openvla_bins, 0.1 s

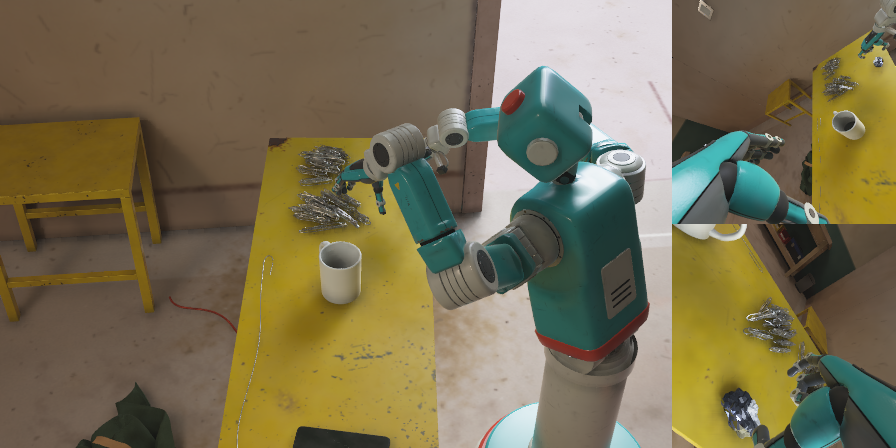R 154 -89 2052, 1 72 70, -99 -10 11, 34, tips 10 1 73, 10 60 74, 4 29 49, -6 27 44, -14 26 40. L 45 -40 1519, 3 76 65, 67 47 -57, 63, tips 10 8 81, 14 -69 82, 3 -70 83, -8 -70 80, -19 -69 68. Camera 1857, -2 -76 -65

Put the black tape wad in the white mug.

130 134 135 125 130 128 136 128 127 127 128 129 127 128 128 128 127 128 128 128 128 128 128 128 128 128 128 128 255 128 128 128 128 128 128 128 128 128 128 128 128 128 128 128
